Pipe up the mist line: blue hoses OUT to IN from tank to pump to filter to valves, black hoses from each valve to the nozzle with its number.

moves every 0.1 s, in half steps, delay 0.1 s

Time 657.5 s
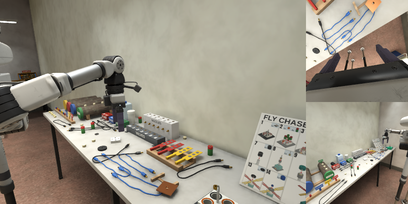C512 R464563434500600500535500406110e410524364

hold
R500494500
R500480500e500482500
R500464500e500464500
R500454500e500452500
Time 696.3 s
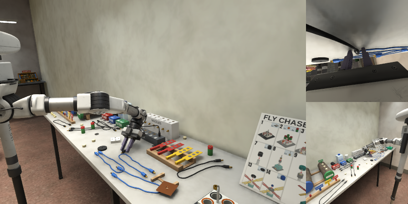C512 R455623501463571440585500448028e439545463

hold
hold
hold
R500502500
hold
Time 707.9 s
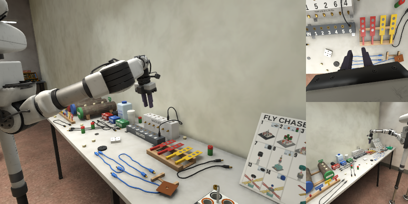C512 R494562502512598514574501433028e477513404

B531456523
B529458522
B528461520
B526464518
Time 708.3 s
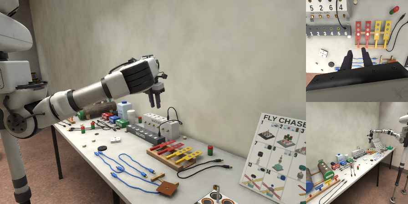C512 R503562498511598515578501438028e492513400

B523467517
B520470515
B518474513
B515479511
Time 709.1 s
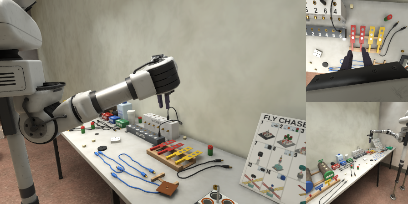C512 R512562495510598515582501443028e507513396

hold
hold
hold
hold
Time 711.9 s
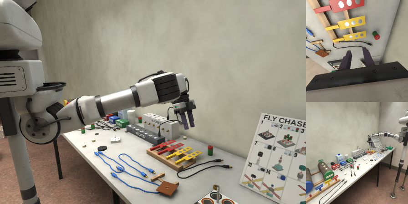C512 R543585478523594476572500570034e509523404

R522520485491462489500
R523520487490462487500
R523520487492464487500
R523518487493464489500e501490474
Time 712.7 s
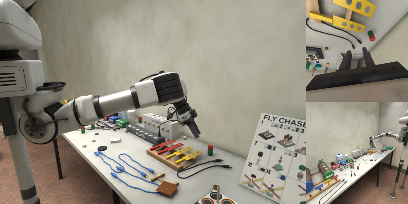C512 R552593473549586487526500596034e510522393

R523524487498462486500
R527528487498464486500
R532536482498466486500e501506458
R536542478501470488500e501510460
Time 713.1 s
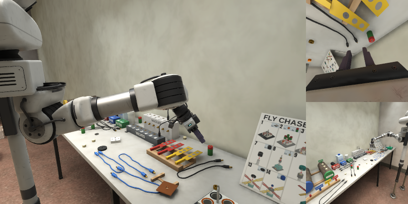C512 R557599470559581499501500600034e510523385

R532542480501480494500
R528538485
R517524492500498498500
hold
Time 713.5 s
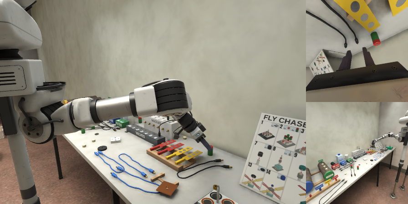C512 R563607467561579505492500600034e511527381

hold
hold
hold
R518506502500500500494
R539512504
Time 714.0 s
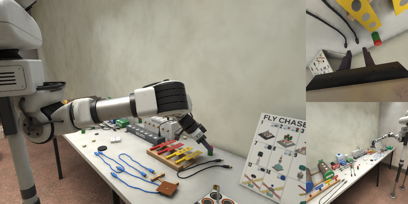C512 R563607466562578505492500600034e511527381

R551528506
R549542506
R533554504
R514554502500502500500
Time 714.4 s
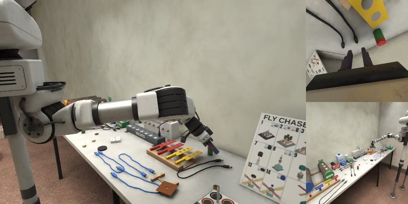C512 R573613468562579505492500600028e512534385

R502548500e502526514
R498538500e501518512
R500526500
R500516500
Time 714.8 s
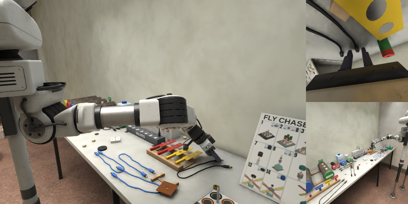C512 R573622468561579504493500600028e512539387

hold
hold
hold
R500504500500500500472
hold
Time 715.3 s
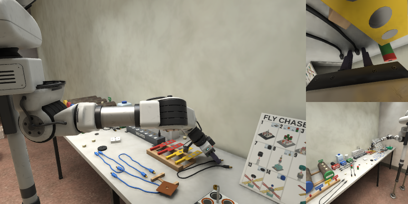C512 R573623468562578504493500600028e512539387

hold
hold
hold
hold
hold
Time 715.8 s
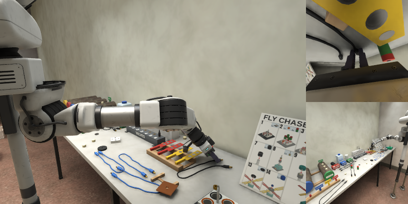C512 R573623469562578505492499600013e512539387

hold
R499480494
R501454494
R502418496500502502500
R500400496501504506500
R501392490499510512500e493434489
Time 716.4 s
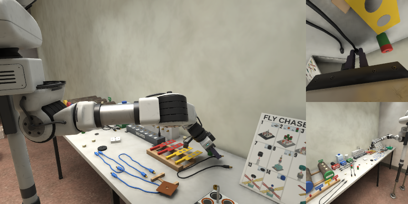C512 R573612467561579504494500600013e512532384

R502394482500516518500e491436493
R503404477501522524500
R503416475501526528500
R503428475501526528500
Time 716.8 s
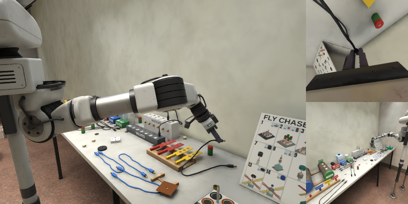C512 R574592464550587498506499600013e510522383

R501436474503526526500
R501440472505528526500
R503444470505530524500e495480511
R503446470507530523500
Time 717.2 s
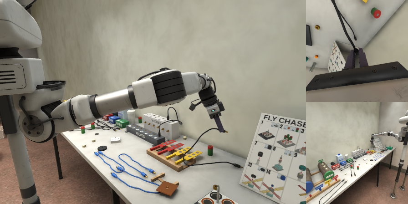C512 R574579458532594492525499597013e509518385

R503448470507530523500
R504446469509530523500
R503446470510530521500
R503446470512530521500
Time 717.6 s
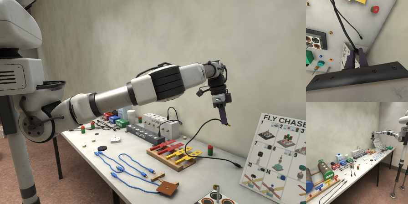C512 R575568452515599493544500590013e509516386

R503446470512530521500
R503448471512530521500e495486507
R501446474514530518500
R501444474516530518500
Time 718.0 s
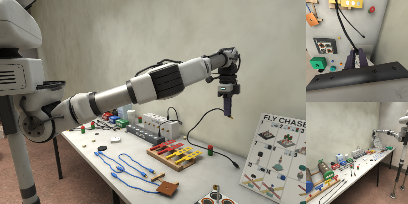C512 R575557446500600500562500578013e508514387

R503444475516530518500
R502444480516530516500
R500442484518530516500
R500442484520530514500
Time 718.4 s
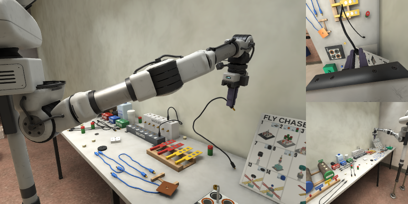C512 R575545442490599513577500563013e508512388

R502444486520528514500
R501454490515522510500
R500466496511516507500
R500482498506508503500
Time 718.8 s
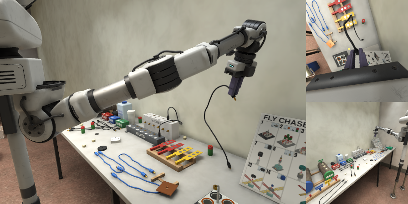C512 R575535439485595527587500549013e507510388

R502492498502504502500
R500500500
hold
hold
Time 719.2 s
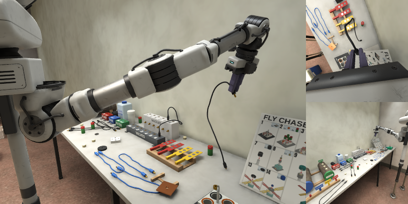C512 R575533439485594529589500546013e507510388

hold
R500486500504506502500
R500472498511514505500
R500454498517522506500e494482485
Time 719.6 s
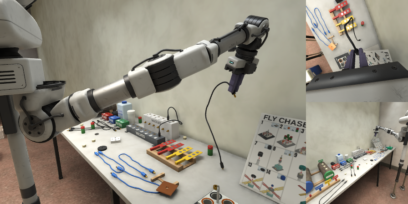C512 R576532439485594531590500544013e507509387

R500444498521526508500e493480479
R500438498523528507500e492482469
R500438498525530507500e493486455
R493440495525530505500
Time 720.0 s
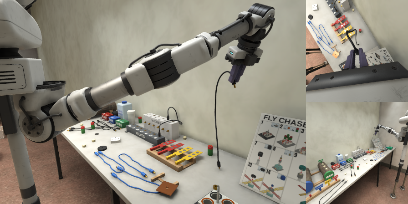C512 R576521439487587547596499527013e505505381

R485442490525530505500
R471452479523530503500
R460464470522532501500
R447480464520534502500e458524360
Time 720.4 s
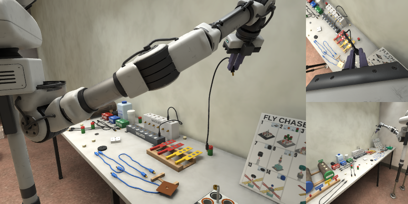C512 R572510436497579562600500505013e500505359

R441490459516534500500e451532369
R437496457512536499500e440524380
R436498455508536499500e429506393
R434502455506536499500e421492407
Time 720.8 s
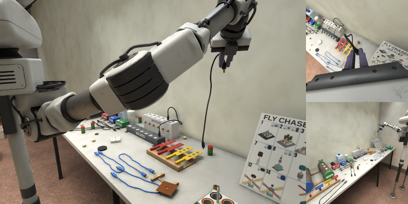C512 R560508428514572568598499480013e488509334

R434502455502536500500
R434504453500538500500
R432502453500538502500e418488439
R428502450500538502500e419498443
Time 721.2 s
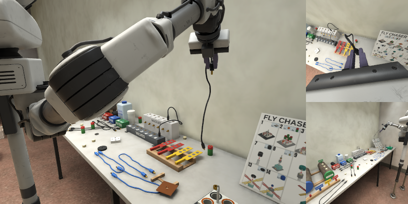C512 R546509418532571563589499455013e471506319

R421502447500536502500e409496446
R417502443500532500500e398492451
R413502442500528500500e394496456
R412502440500520502500e401510459
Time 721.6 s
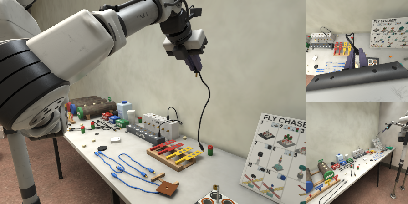C512 R530509408547570553575499434013e451505309

R419502443500514502500e411522464
R432502452e428526472
R449502464e452526481
R472500481e475516489
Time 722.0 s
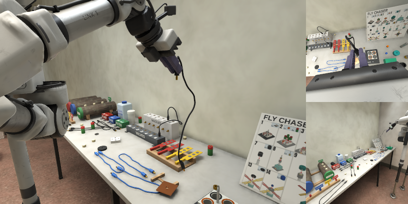C512 R515510397551570549569500428013e435510303

Re494506497
R500500500
hold
hold
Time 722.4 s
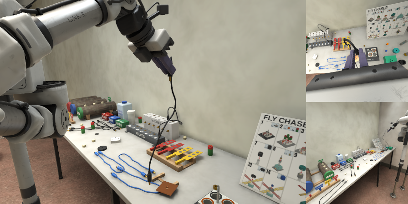C512 R513510395551571549570500428013e434511303

hold
B499503501
B497507504
B495513508
